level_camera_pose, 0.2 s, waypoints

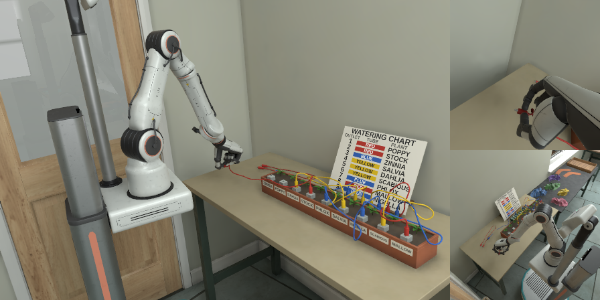R -71 673 1689, -19 97 18, 69 0 73, 0, tips 25 54 154, 31 80 156, 9 64 89, -14 61 79, -32 60 72. Base. Camera 1558, -3 33 94, 100 10 0
R482668672481597518569500573000t500500500i500500500m500500500r500500500l500500500 B500500500

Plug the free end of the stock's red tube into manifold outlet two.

R481668676482597519573500569000t503517491i499484490m500501500l501500500
